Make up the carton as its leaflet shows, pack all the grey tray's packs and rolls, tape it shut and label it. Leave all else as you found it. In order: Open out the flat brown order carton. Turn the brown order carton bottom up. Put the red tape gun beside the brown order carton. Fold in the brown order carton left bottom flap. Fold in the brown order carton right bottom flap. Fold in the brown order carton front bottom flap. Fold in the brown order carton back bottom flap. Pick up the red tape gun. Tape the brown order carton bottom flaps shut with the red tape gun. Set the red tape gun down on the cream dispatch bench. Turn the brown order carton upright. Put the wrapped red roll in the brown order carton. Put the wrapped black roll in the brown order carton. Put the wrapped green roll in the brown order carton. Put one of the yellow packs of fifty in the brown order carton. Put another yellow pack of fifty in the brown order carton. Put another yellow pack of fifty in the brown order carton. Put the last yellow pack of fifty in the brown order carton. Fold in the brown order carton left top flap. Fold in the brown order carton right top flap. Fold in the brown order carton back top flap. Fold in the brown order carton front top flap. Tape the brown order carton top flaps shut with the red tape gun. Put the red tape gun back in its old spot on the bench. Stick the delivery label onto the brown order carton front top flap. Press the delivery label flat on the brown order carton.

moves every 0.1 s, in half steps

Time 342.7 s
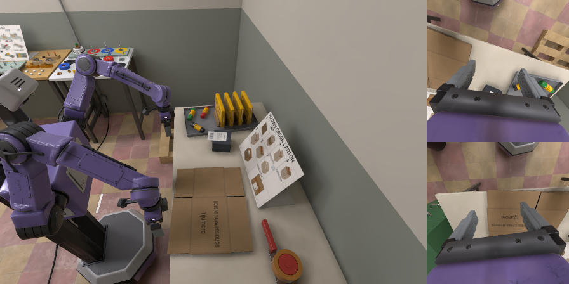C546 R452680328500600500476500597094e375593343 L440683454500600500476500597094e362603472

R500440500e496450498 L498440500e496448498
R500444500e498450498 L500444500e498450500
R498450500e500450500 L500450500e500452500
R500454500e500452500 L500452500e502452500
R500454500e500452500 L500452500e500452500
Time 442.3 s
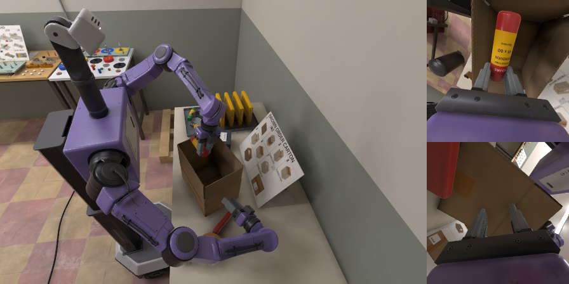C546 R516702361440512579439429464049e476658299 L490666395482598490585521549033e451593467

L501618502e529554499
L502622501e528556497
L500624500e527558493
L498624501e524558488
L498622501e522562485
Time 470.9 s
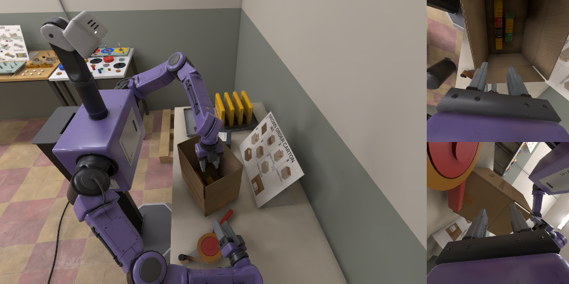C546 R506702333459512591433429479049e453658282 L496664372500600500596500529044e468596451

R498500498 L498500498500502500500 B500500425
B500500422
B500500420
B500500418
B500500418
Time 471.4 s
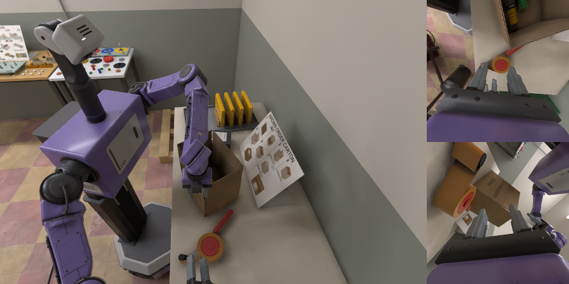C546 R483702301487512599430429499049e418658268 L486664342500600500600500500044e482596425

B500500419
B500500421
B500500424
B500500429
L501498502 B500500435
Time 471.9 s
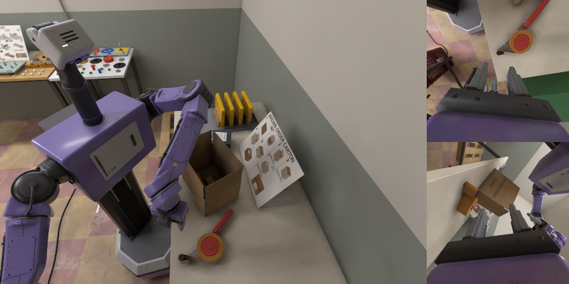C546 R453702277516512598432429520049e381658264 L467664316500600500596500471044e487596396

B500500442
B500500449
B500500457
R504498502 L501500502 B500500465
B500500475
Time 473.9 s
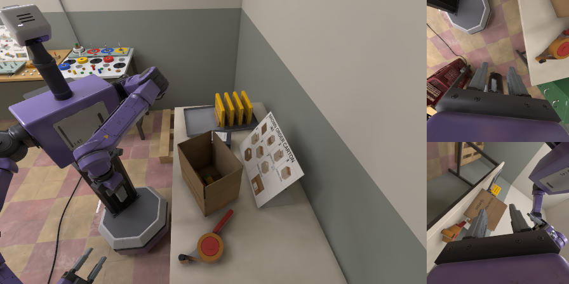C546 R394702310529512595435429528049e320658306 L412664346500600500592500460044e442596424

B430499514
B433499513
B437499512
B441499511
L503502498 B445499510
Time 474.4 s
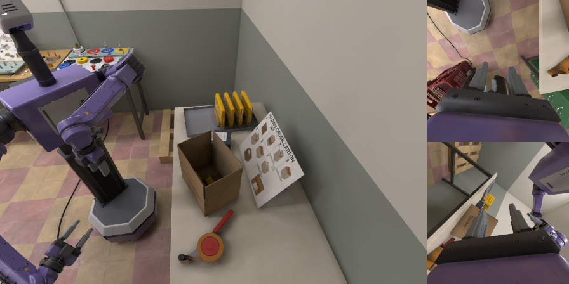C546 R372702335524512596434429525049e299658327 L389664372500600500593500464044e415596451

B452499509
B459500507
B467500505
B476500505
B485500504
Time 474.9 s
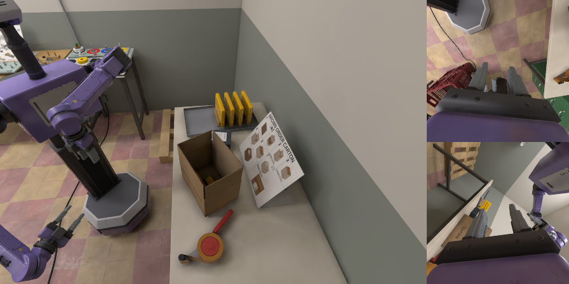C546 R358702348521512597433429523049e285658338 L374664386501600500594499467044e398596465

hold
B503500503
B513500508
B524500515
B534501521
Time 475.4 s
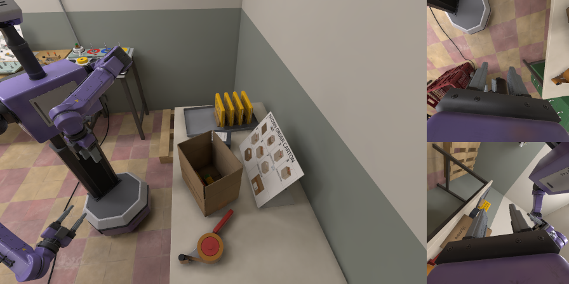C546 R363702347520512597433429522049e291658336 L378664386501600500595499469044e401596465

B542501526
R507502500 B549501529
B556502532
B562502536
B566502536
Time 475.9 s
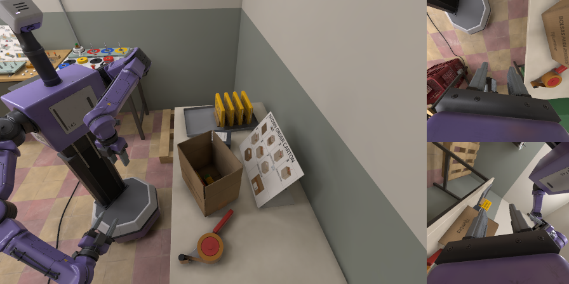C546 R399702341508512599431429514049e329658322 L410664380501600500598499480044e424596462

R504502500 L505502502 B568502537
B569503539
B568503539
B566502536
B562502533
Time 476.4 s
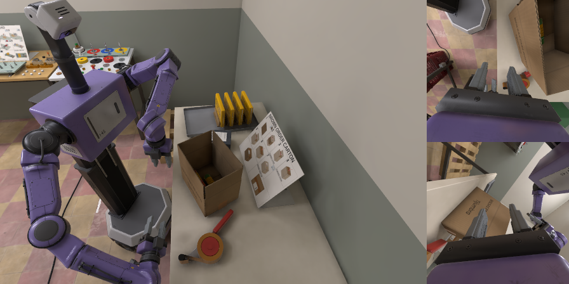C546 R448702338494512599430429504049e381658309 L454664379500600500600500494044e455596462

B556502531
B549502528
B542501522
L494496502 B534501517
R494498500 B524501513
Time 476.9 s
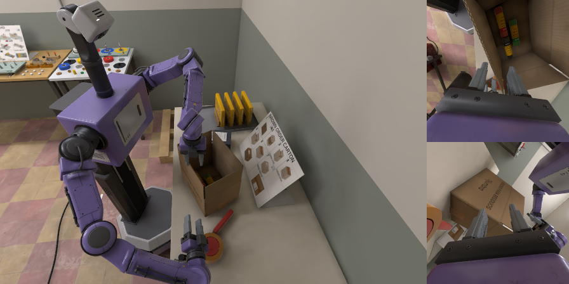C546 R482702340484512598430429497049e417658305 L483664381500600500600500504044e476596464

B513500508
hold
hold
hold
hold
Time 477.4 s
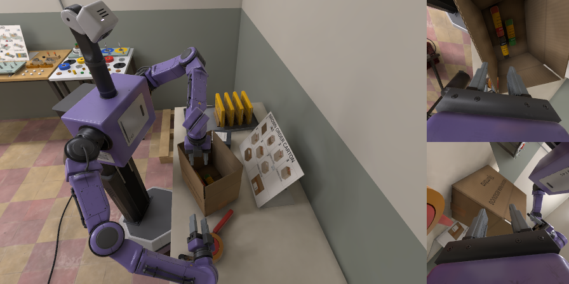C546 R485702340483512598429429496049e422658304 L486664382500600500600500505044e478596464

hold
hold
R500498500
hold
hold
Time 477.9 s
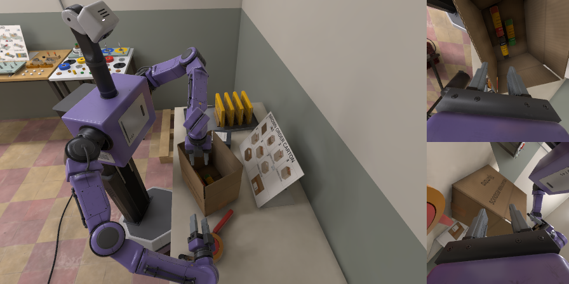C546 R486702340483512598430429496049e422658304 L486664382500600500600500505044e478596464

L500500500
hold
L501500504500500500504
L507490539
L514478587500498500500
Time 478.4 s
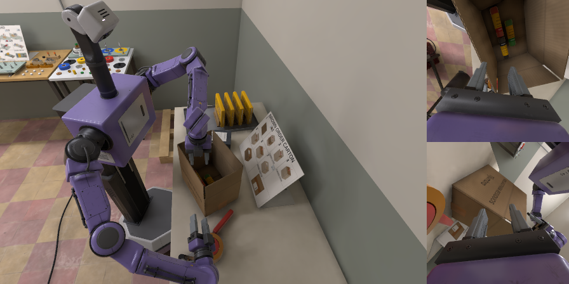C546 R486702340483512598430429496049e422658304 L487664383500600500600500505048e479595466

L521476627500496500500e508480623
L523488645e504492636
L525498646500496502500e497504638
L525504644e486510637
L524506640502496500500e477518632
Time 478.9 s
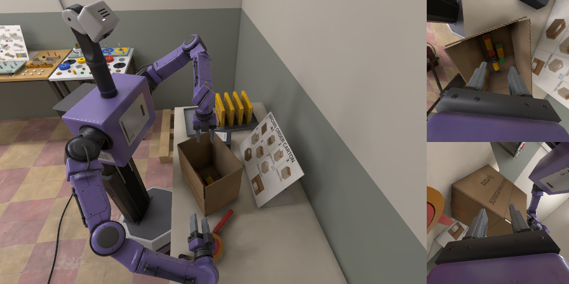C546 R486702341483512598430429496049e422658304 L492661414500600499600500508048e478593496

L522510643502496500500e468526630
L523514645502496500500e461534626
L523518645502496502500e453542619
L522524643502496502500e446552613
L524526642502496502500e438560606
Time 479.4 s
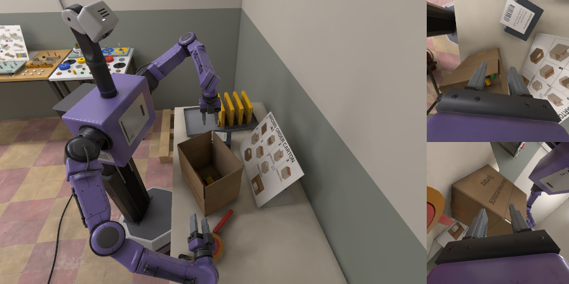C546 R486702341483512598430429496049e422658304 L497664446500600499599500511048e469602526

L524526640502496502500e432566599
L524526642502496500500
L522526643502496500500
L522528643
L524528642502496502500
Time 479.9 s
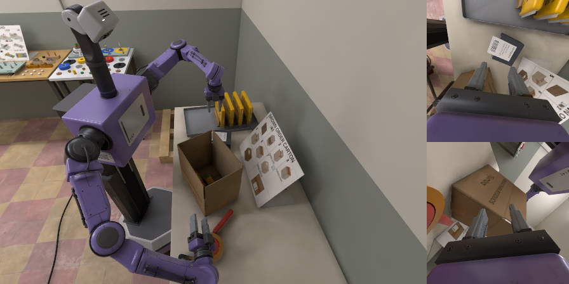C546 R486702341483512598430429496049e422658304 L503670479500600499599500514048e452618546

L524528642
L524528642502496500500
L522528643504496499500
L522526643504496499500
L522526643502496502500
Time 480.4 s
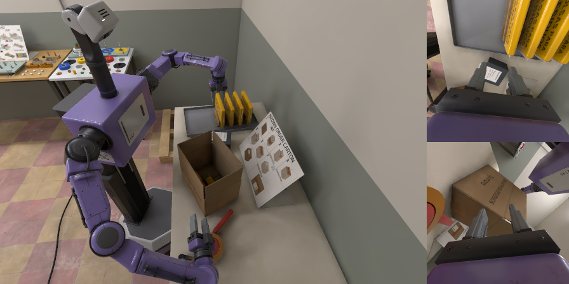C546 R486702341483512598430429496049e422658304 L508676511500600499599500516048e436633553

L524526642502496502500
L524528640502496500500
L515520603
L507512556502498500500
hold
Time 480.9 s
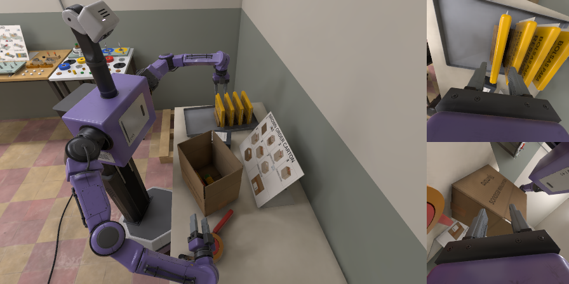C546 R486702341483512598430429496049e422658304 L512681536500600499598500519048e431638554

L500500502
hold
hold
hold
L502534498500502500500
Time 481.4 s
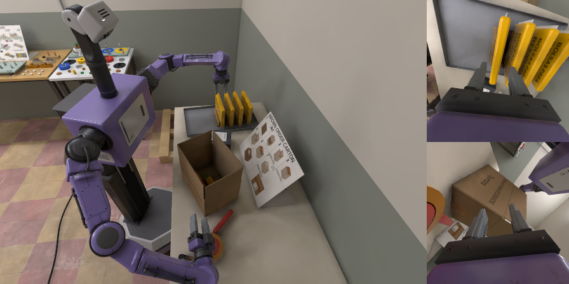C546 R486702341483512598430429496049e422658304 L512681537500600500598500519048e431638554

L503566495
L501584496
L502578498502502500500
L500566500
L498552500
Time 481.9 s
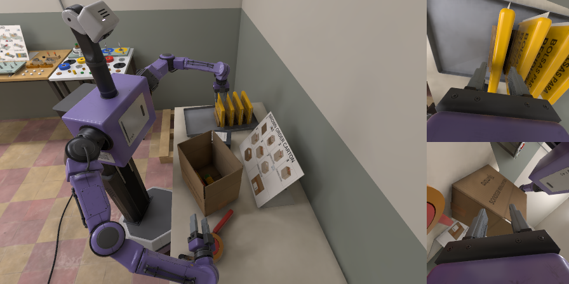C546 R486702341483512598430429496049e422658304 L513697536500600501598500517048e431639554

L498534500
L500520500
hold
hold
hold
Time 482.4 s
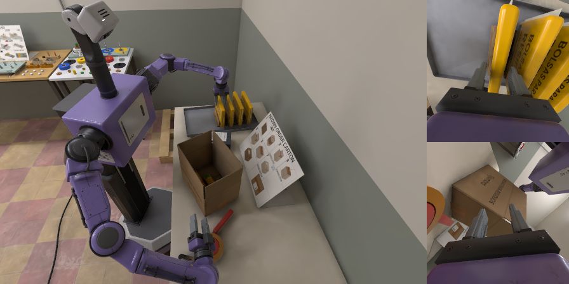C546 R486702341483512598430429496049e422658304 L513702536500600501599500517048e431639554

L500500500500500500474
hold
hold
hold
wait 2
L500488498
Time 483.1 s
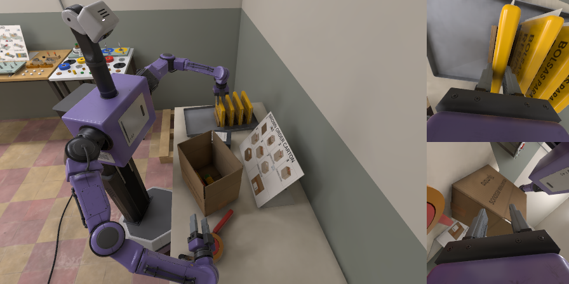C546 R486702341483512598430429496049e422658304 L513702536500600501598500517026e431639554

L500474498498498498500
L499450496
L500428498
L500400498
L498384492
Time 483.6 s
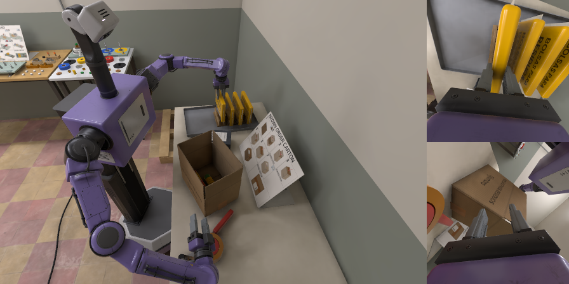C546 R486702341483512598430429496049e422658304 L513687536500600499598500518026e430639554

L496392454
L492410410
L491422379500496500500
L489426369500492500500
L488426367500488500500
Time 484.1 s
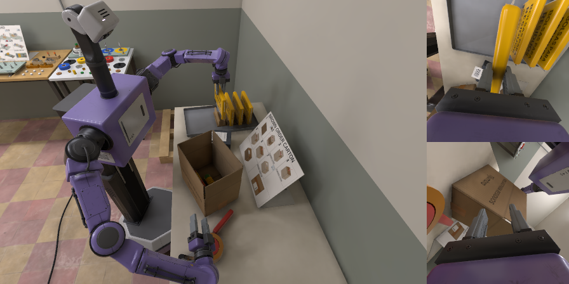C546 R486702341483512598430429496049e422658304 L511668514501600500598499522026e437632553

L488428367500486498500
L488428367500484498500
L486428368502484498500
L486426368502484498500
L486428368500484498500
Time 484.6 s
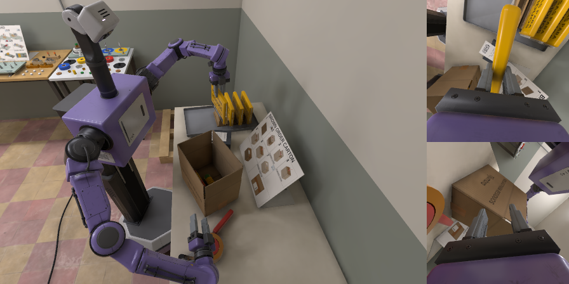C546 R486702341483512598430429496049e422658304 L508651484502600501594497534026e451615546

L487428370499482496500
L487428370500482498500e553414424
L489428369500482498500
L488432365500484498500
L487442361499486496500e536422395
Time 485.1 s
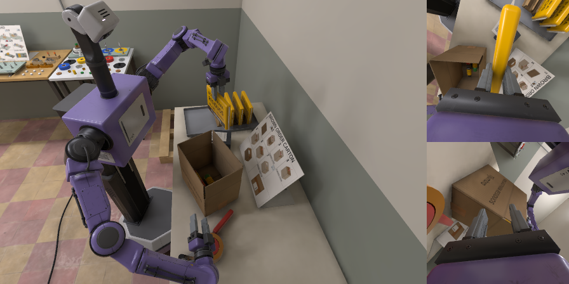C546 R486702341483512598430429496049e422658304 L506636454504600502589496546026e462595528

L486454358499488496500e534432388
L485466354500492498500e533446382
L485476354e529456374
L487486351e524468371
L487494351e519480368
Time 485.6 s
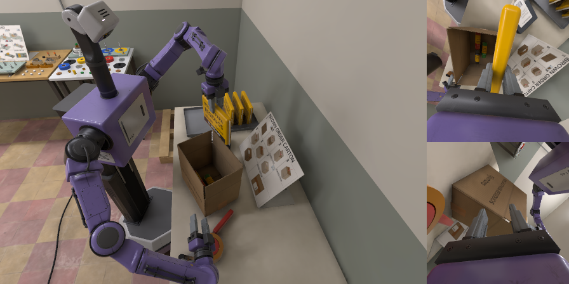C546 R486702341483512598430429496049e422658304 L503629421504600503586495550026e469582501

L485508352e517494369
L485522364
L489522408
hold
L498502492
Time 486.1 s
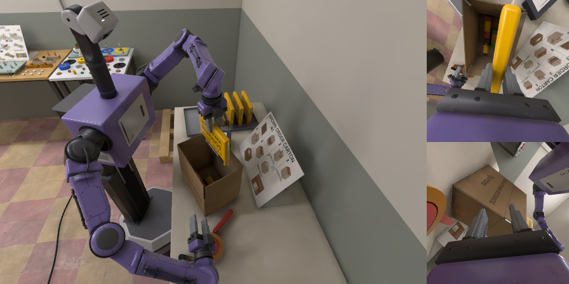C546 R486702340483512598430429496049e422658304 L501633399505600503586495550026e472582478

hold
hold
hold
hold
hold
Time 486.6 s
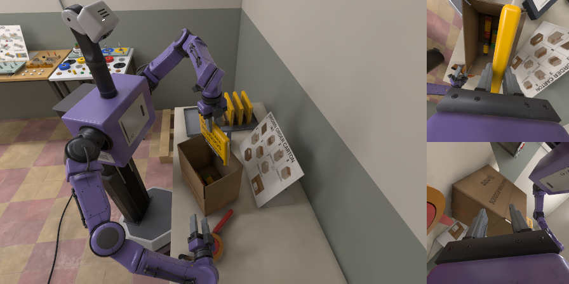C546 R486702340483512598430429496049e422658304 L501633399505600502586495550026e472582478

L497542505
L495586507e523528511
L495618507502500500500e533540511
L499620504e534544505
L500620500e530544497
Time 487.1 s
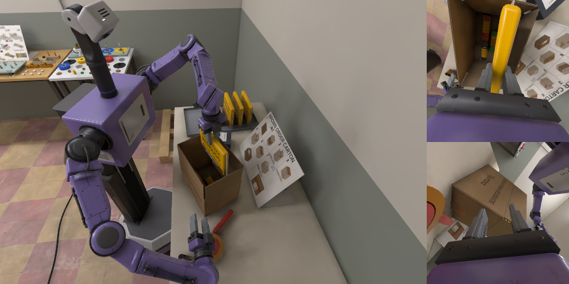C546 R486702341483512598430429496049e422658304 L500654400505600503586494550026e477588479

L500618500e527546494
L503618503502500500500e527548492
L508616508502500498500e524546490
L515616511503500495500e523548484
L517614513505500493500e519546485
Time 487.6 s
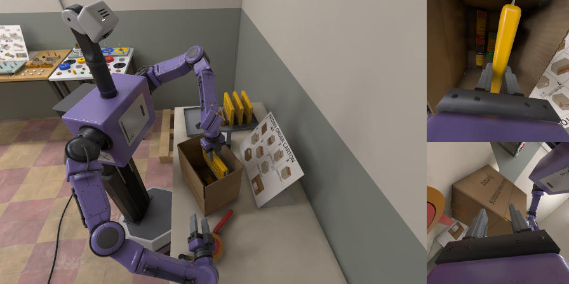C546 R486702341483512598430429496049e422658304 L502682401507600504586492550026e483599477

L512598509e517544484
L505582505e513538485
L502568502e511534485
L496562499e509532486
L479544490497500505500
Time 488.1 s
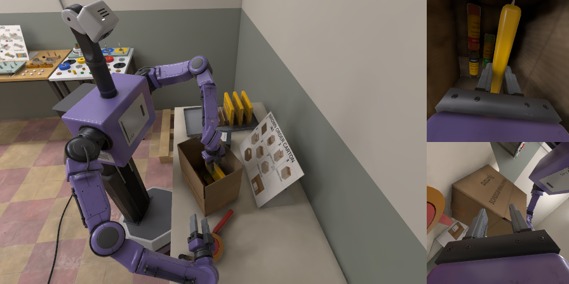C546 R486702340483512598430429496049e422658304 L503701402509599505586490550026e486608474

L460522478494500510500
L448506469492500512500
L448500469492500512500
L477498487497500505500
L512498509502500498500
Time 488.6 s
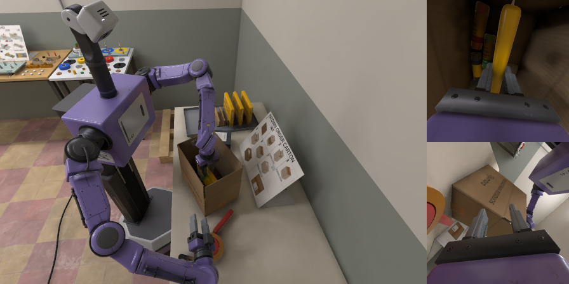C546 R486702340483512598430429496049e422658304 L494702397502600501586498550026e486611471

L536498523504500491500e502502510
L543498527506500490500e501498512
L543496527508500488500e500498508
L541496526506500488500e499494504
L528500516505500493500
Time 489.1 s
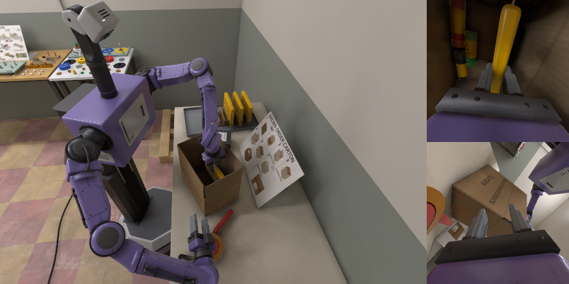C546 R486702340483512598430429496049e422658304 L504702402510599506586489550026e486610473

L514504507502500498511
hold
hold
hold
hold
hold
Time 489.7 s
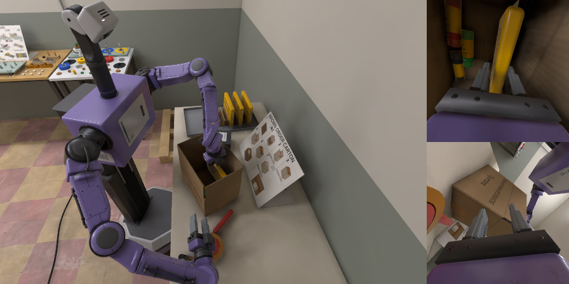C546 R486702340483512598430429496049e422658304 L505703403510599506586488550037e486610473

L496476499
L493448497
L493420495500500498500e488458511
L493406497e485454516
L496396499e483452516
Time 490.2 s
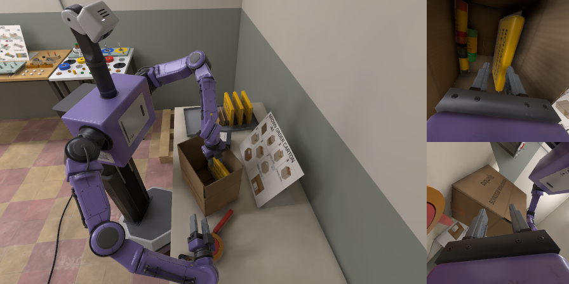C546 R486702340483512598430429496049e422658304 L504688402511599506586487550037e484604475

L498390500e479450515
L500388500e476450514
L502390508500500502511e478454519
L508412545500504502500e481464553
L515436591500506502500e486478591
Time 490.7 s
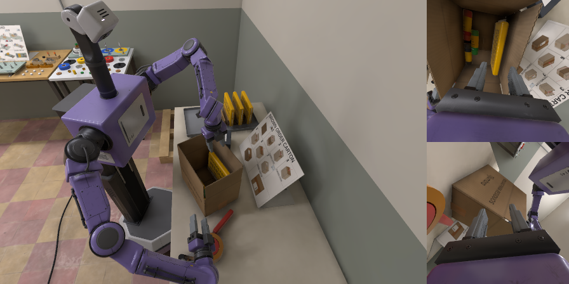C546 R486702340483511598430429496049e422658304 L504665406511599506587488549048e479593481

L521462627501508504500e484494620
L523478638499508504500e480506628
L524492640499510504500e475520627
L523500638501510504500e471530624
L523510638501510504500e465538617
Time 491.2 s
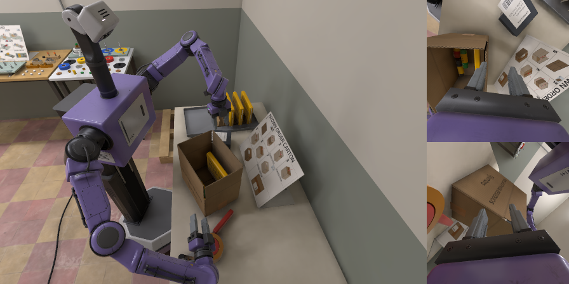C546 R486702341483512598430429496049e422658304 L510660437508600504590491542048e475594510

L523518638501508504500e460546612
L523526638501508504500e454554605
L523530638501510504500e450558595
L523532638501510504500e446562586
L523530638500510502500
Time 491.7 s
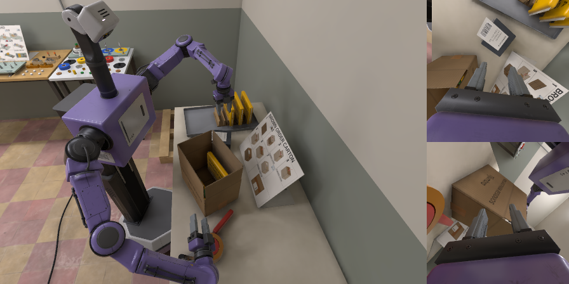C546 R486702341483512598430429496049e422658304 L515666469506600502593494535048e464607534

L521530637500508502500
L521530637501508504500
L521532639501510504500
L523532638501510504500
L523532638501510504500
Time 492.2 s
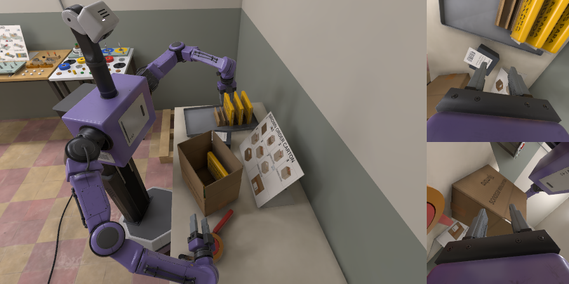C546 R486702341483512598430429496049e422658304 L520672500503600500596497528048e450620547

L523530638501508504500
L523530638500508502500
L523530638500508502500
L523532638502510502500
L519530631503508503500
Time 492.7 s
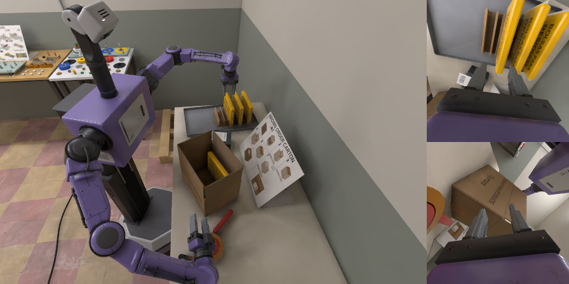C546 R486702341483512598430429496049e422658304 L525678528501600499598499522048e443627551

L514520589502506502500
L506510544
hold
hold
L500500500
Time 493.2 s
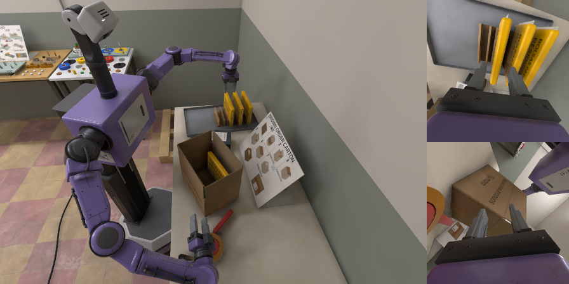C546 R486702340483512598430429496049e422658304 L527681540501600500598499519048e443627551

hold
hold
hold
L505534495500502500500
L510568490
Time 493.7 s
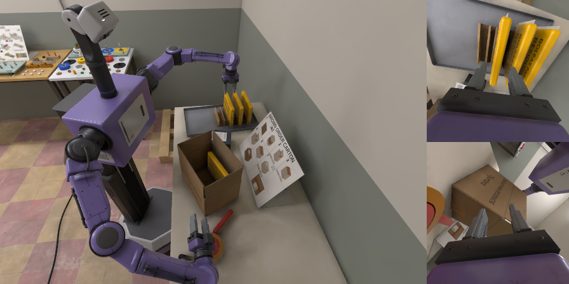C546 R486702341483512598430429496049e422658304 L527684539500600500598500519048e444627551

L508586492500502502500
L505580497
L500568500
L498554500
L498534500
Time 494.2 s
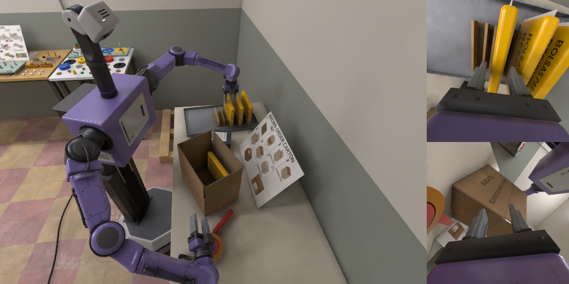C546 R486702341483512598430429496049e422658304 L528700539499600500598501518048e447627549

L500520500
hold
hold
hold
L500500500500500500474
hold
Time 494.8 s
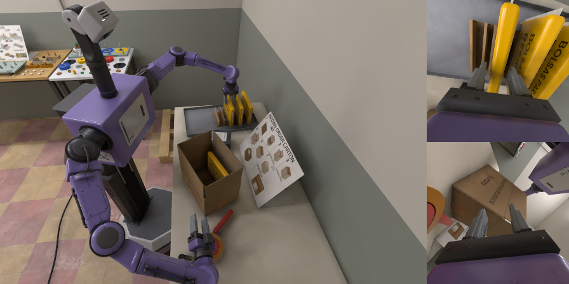C546 R486702341483512598430429496049e422658304 L528702539500600500598500518046e447627549

hold
hold
hold
hold
L500488500500500498500
L500472500
